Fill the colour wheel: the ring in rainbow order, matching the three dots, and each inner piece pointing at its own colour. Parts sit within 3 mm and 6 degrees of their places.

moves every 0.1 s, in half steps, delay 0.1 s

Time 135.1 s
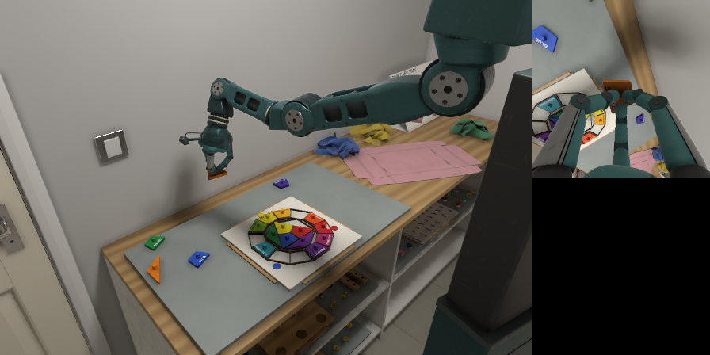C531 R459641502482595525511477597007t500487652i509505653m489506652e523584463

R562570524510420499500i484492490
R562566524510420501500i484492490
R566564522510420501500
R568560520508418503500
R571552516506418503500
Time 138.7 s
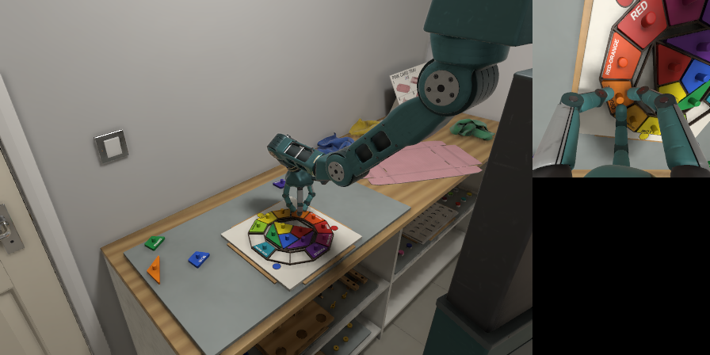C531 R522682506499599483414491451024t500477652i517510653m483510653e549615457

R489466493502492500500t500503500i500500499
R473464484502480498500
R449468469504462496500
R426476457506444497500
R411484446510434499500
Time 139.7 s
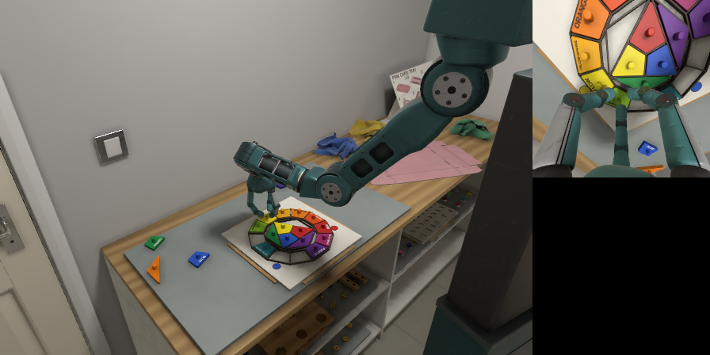C531 R491672487509600500480502402023t500480652i517510652m483510653e539619437

R407502441507428507500
R407502441507426509500
R407504443507426509500
R407506443507426511500
R407508445505428511500
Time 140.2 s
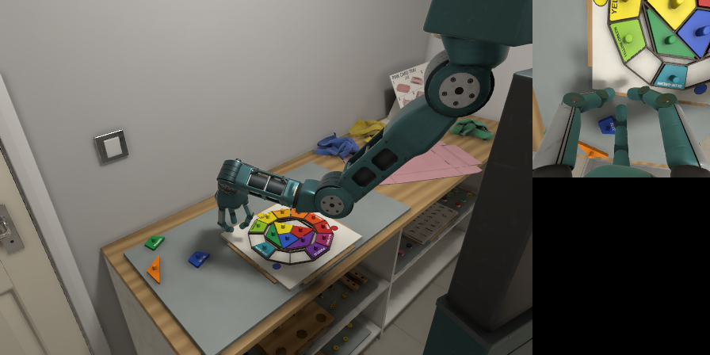C531 R466673472501599511544510411023t500480652i517510652m483510653e536619429

R411512446503430510500
R420514453501436510500
R431516462499446510500
R452518474499462508500
R473520486499478506500
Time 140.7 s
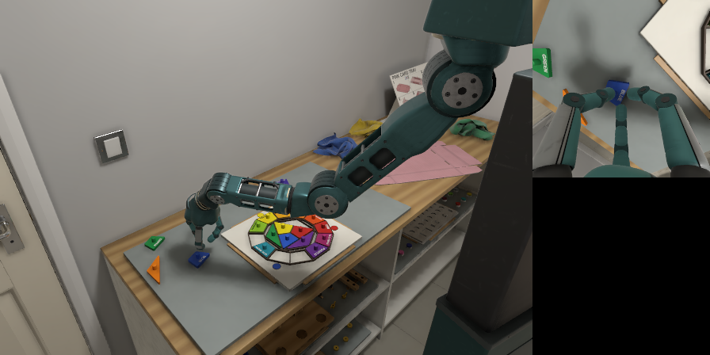C531 R445676459487599510584516448023t500480652i517510652m483510653e531615427

R488514495498490504500
hold
hold
R502500500500500500500
R502502500
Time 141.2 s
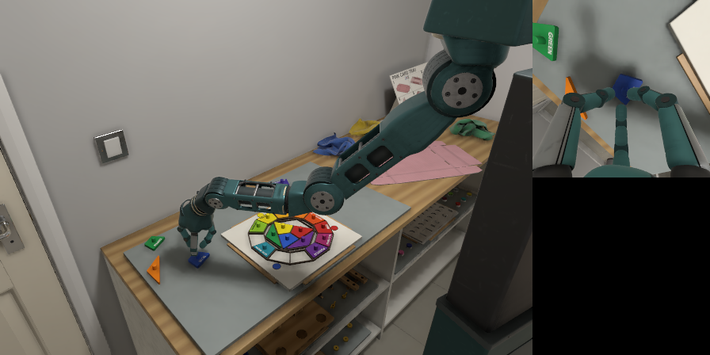C531 R443679457484598508587518454023t500480652i517510652m483510653e531615428

R502514500
R502528500t500503500i498499500m503498500
R500532500t500505500i496498500m505497500
R500528500t500505500
R500518500t500505500i496498500m505497500
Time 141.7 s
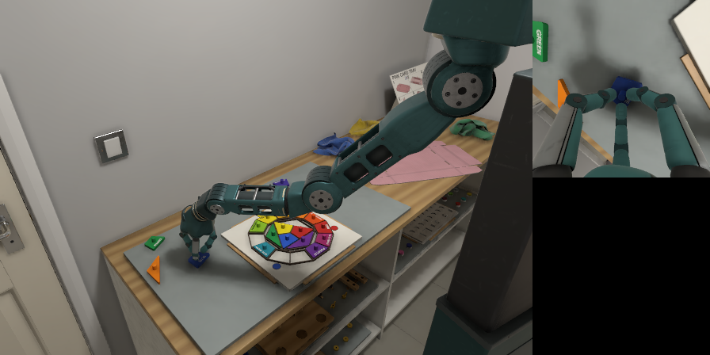C531 R443685457485598508587517454015t500484652i514508652m487507653e529614428

Rt500505500i496498500m505497500
R500502500t500505500i496498500m505497500
Rt500502499i497498499m504498498
Rt500507496i491495495m510494494
Rt500511493i485492490m515491489
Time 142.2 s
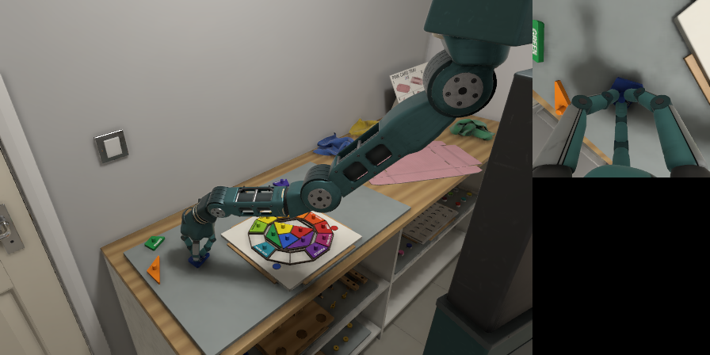C531 R443686457484598508587518454009t500487653i512507653m490506653e529613428

Rt500513493i484491490m517491489
hold
R500494500
R500486500
R502476498500502500500
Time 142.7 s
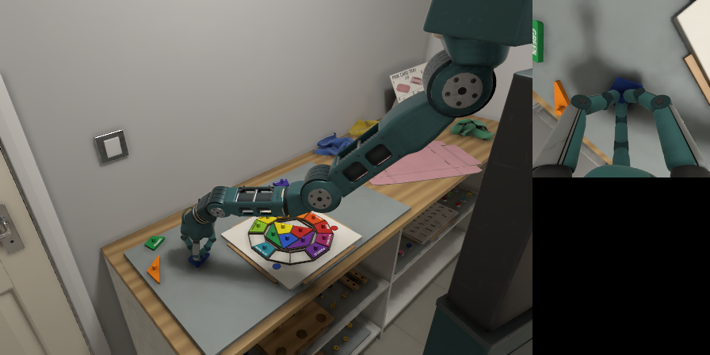C531 R443685457485598508587517454007t500488652i511506652m491505652e529613428

R506468499500506500500
R520462498500514500500
R542460498502530498500
R569468496500546498500
R587476494498558498500
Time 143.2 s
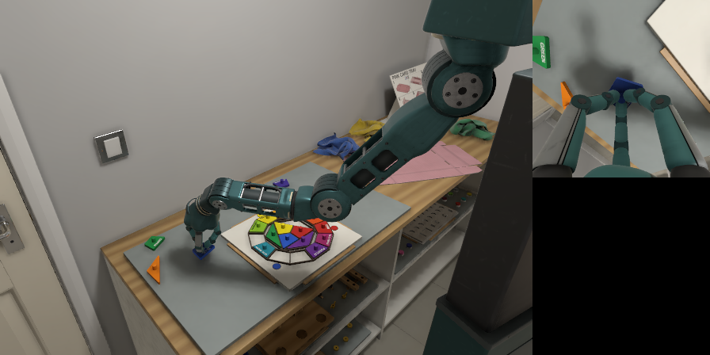C531 R452676457487598511576517437007t500488652i511506652m491505652e537620425

R597486493498564498500
R601490493498568498500
R605494493498570498500
R605496493498572498500
R605500495498572498500
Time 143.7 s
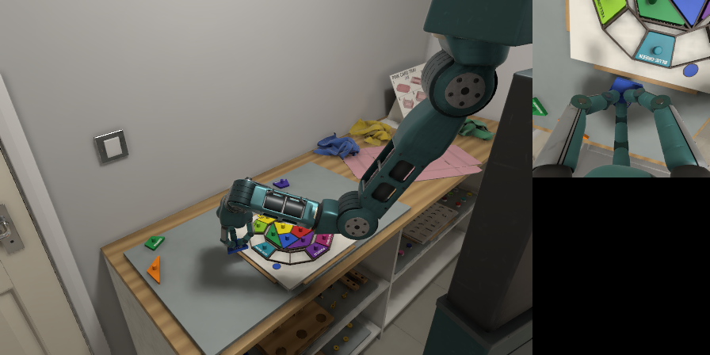C531 R478673456495599514528515405007t500488652i511506652m491505652e550628420

R607502496498572498500
R601508495498568498500
R589514496498560498500
R567522496498546498500
R542528498498528498500
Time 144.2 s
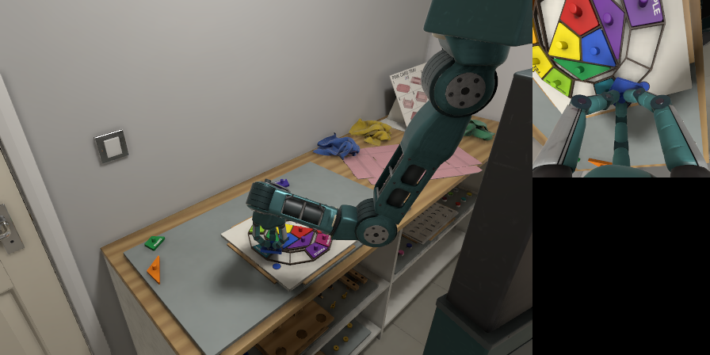C531 R502675455503599513474514404007t500488652i511506652m491505652e560632418

R520524500498514498500
hold
R502504500
R500500500
hold
R500502500
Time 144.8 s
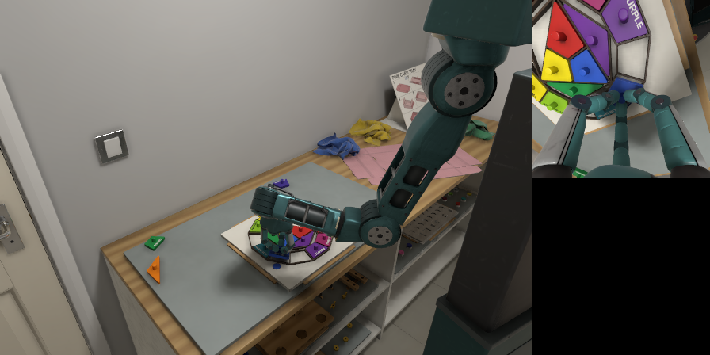C531 R505679455504599512468513406007t500488652i511506652m491505652e561632418

R500510500500498500500
R498514500
R498514500
R498510500t500506497i492495495m508496495
R500510500t500500501i499500500m501500500
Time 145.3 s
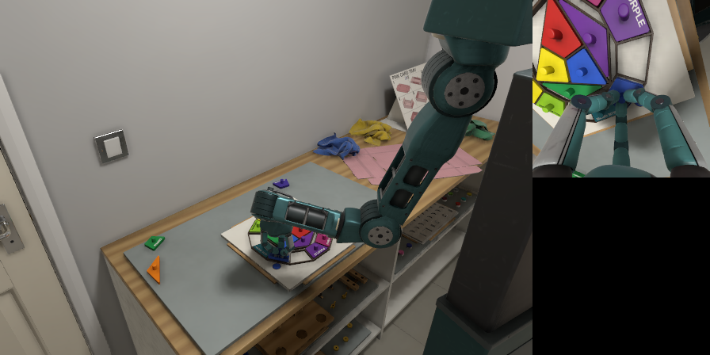C531 R504681455504599512469513406007t500488652i511507652m490506652e561632418

R502510500t500499500i501500500m499500500
Rt500498500i501501500m499501500
R500504500t500498499i501501499m499501499
Rt500497499i502501499m498501499
Rt500495500i505503500m494504500
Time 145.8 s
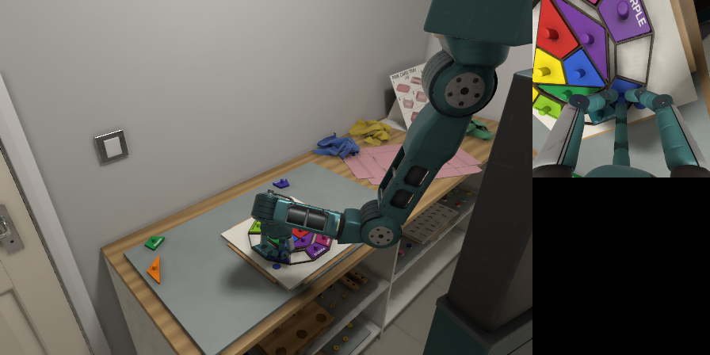C531 R504683455504599512469513406013t500485652i513508652m488507652e561632418

hold
Ri502501501
R500492500
R500480500t500499500m497501500
R492468499502496500500m499501500
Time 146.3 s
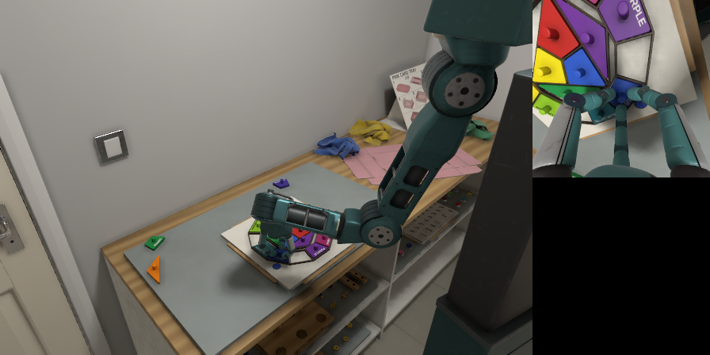C531 R504681455504599512469513406023t500481652i517510653m483510652e561632418

R480458498502490500500
R456450496502480500500m501500500
R430442496502468500500
R406438493502458500500
R396438491502452498500
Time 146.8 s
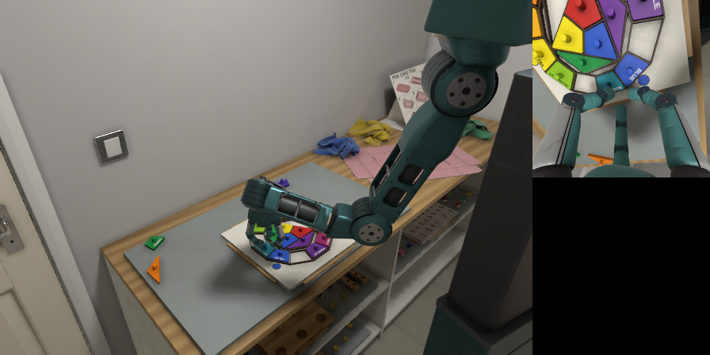C531 R491668453501599515490515402023t500480652i517510653m483510652e552629418

R392440490504450500500
R392442490504448500500
R392442492504448502500
R392442492504448502500
R392444492504450502500
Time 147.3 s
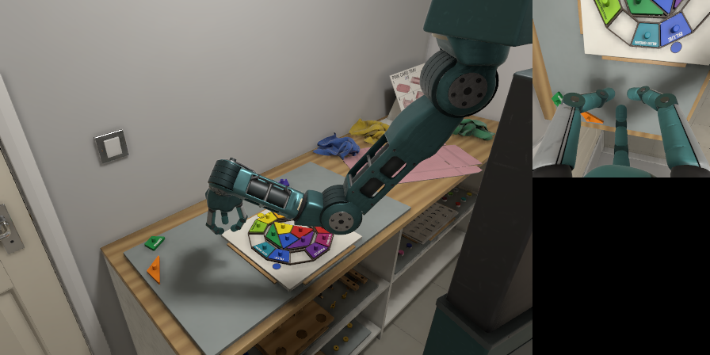C531 R462653451494598517535518408023t500480652i517510653m483510652e534619419

R390446492504450504500
R392446492504448504500
R392446492502448504500
R394446494502450504500
R396448495502452504500
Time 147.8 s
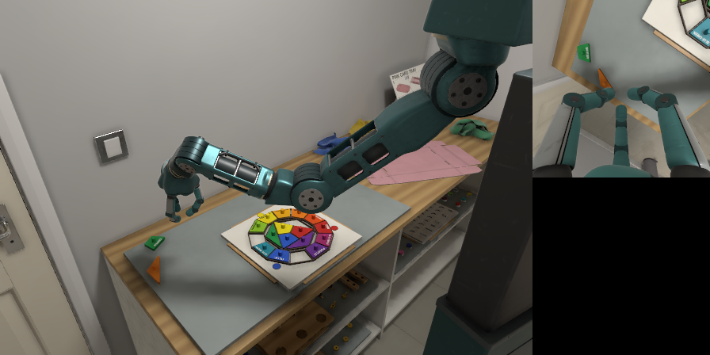C531 R434639448485598515572521433023t500480652i517510653m483510652e518604421

R406454495502456504500
R420460497502462504500
R440472497500470504500
R458480498500480504500
R476490500500488504500
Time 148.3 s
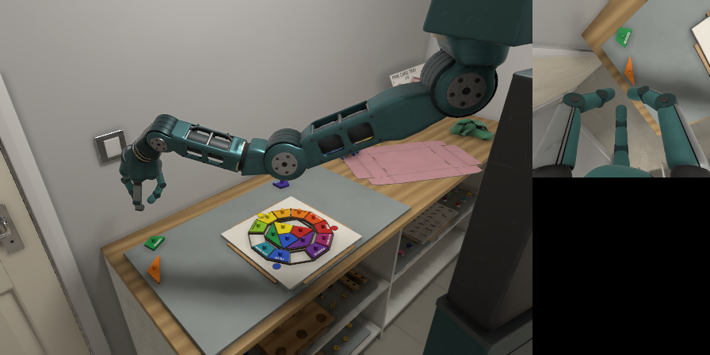C531 R415629446479597511588524459023t500480652i517510653m483510652e507586424

hold
hold
hold
R500504500
R500510500e500508500
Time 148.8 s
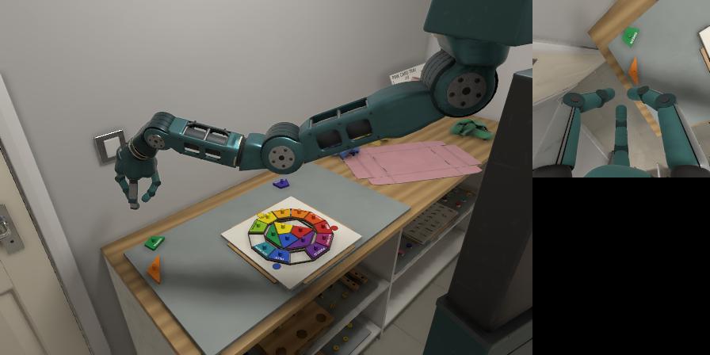C531 R414629446478597510589525461023t500480652i517510653m483510652e507585425

R502522500e500520500
R502534500e500530500
R500544500e500534500
R500542500e498536500
R500536500e498536500
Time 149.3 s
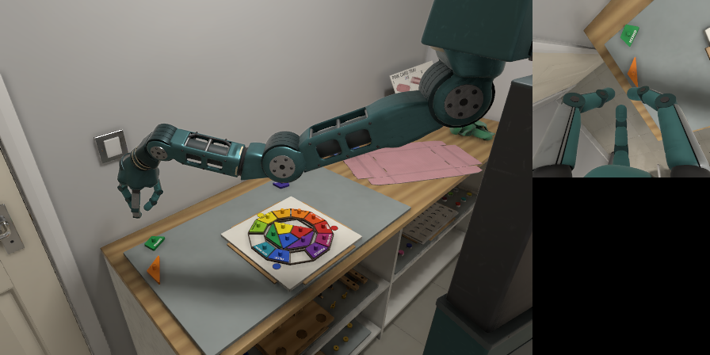C531 R414638446478597510589524460023t500480652i517510653m483510652e507592424

R500534500e498536500
R500536500e498536500
R502536500e498538500
R500534500e500536500
R500536500e498536500
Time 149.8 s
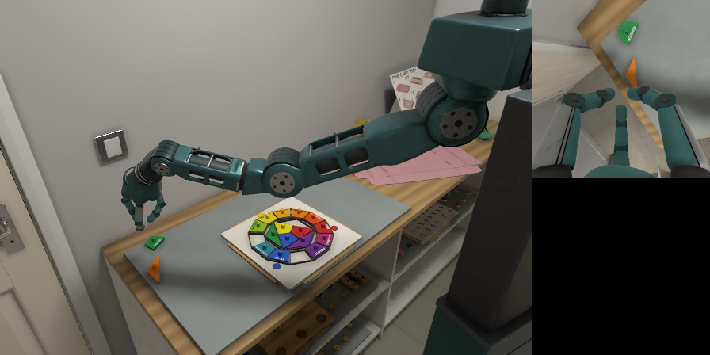C531 R414647446478597510589525460023t500480652i517510653m483510652e507602424

R500538500e498536500
R500538500e500538500
R500536500e500538500
R502536500e500538500
R502534500e498536502
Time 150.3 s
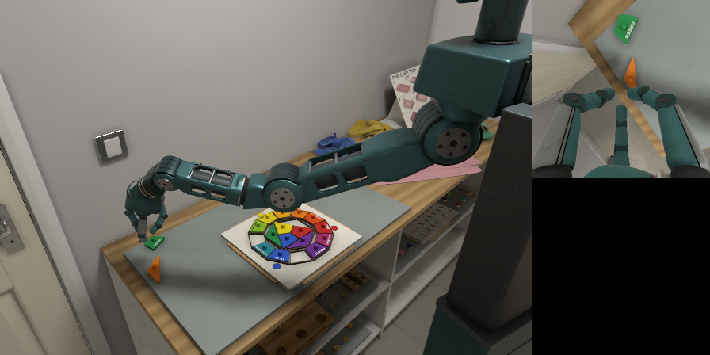C531 R414656446478597510589525460023t500480652i517510653m483510652e507610424

R500534500e498534500
R500536500e498536500
R500538500e498536500
R500536500e500536500
R500532500e498536500
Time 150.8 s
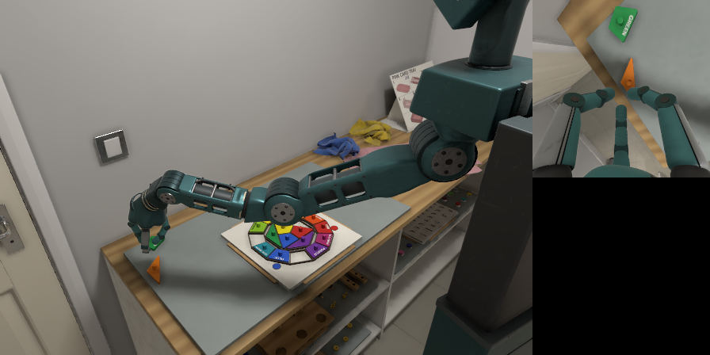C531 R414666446478597510589525460023t500480652i517510653m483510652e507621424

R500534500e498538500
R502538500e500540500
R502538500e500536500
R500534500e498532500
R500530500e498532502
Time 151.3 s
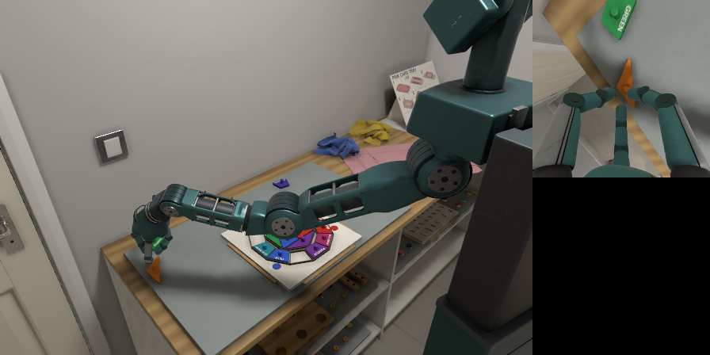C531 R414676446478597510589525460023t500480652i517510653m483510652e507630424

R500522500e498532502
R500512500e498522502
Re498508500
hold
hold
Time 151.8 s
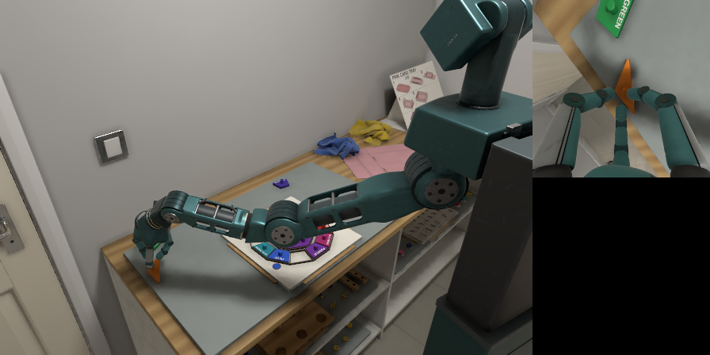C531 R414679446478597510589525460023t500480652i517510653m483510652e507635424

hold
R502516502498500498500
R502530502t500502500i497499500m502499500
R502534502t500505500i496497500m504498500
R502530500i495497500
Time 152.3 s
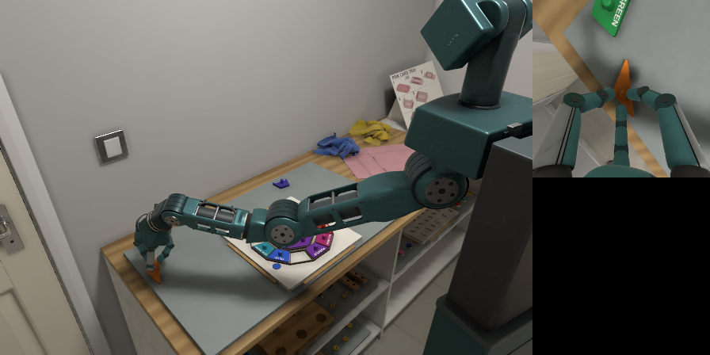C531 R414683447479597509589523460019t500482652i515509653m484509652e507635425

R502518500t500505500i495497500m504498500
R500508500t500505500i495497500m504498500
R500502500t500505500i495497500m504498500
Rt500499500i499500499m504498500
Rt500504498i494497497m504498498
Rt500509495i488493493m510494494
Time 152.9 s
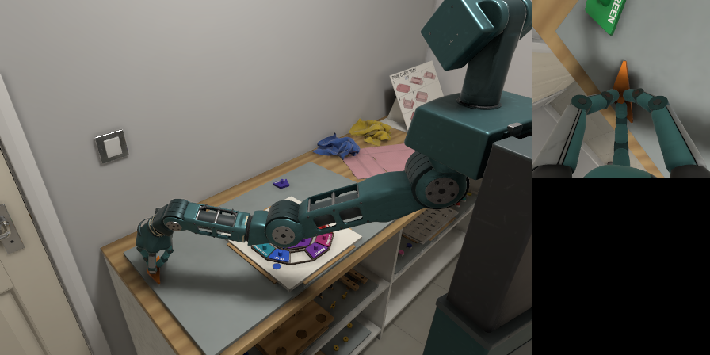C531 R414685447478597510589524460010t500486653i511506653m488507653e507635425

Rt500511495i487492492m511494493
hold
R500492500
R500474500i488493493
R500468500
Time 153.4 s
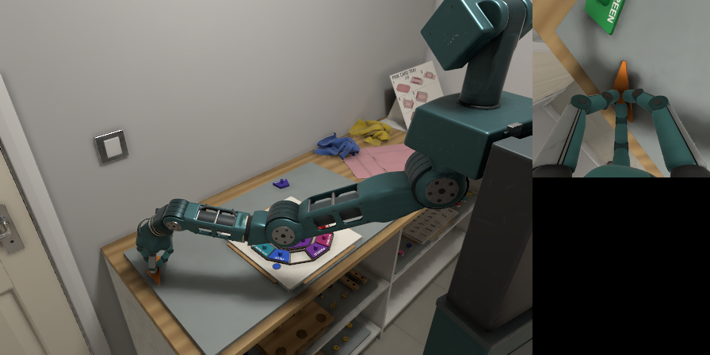C531 R414684446479597509589523460008t500488652i510506653m489506652e507635425

hold
R500496500
hold
hold
R500498500
R500490500e500494500
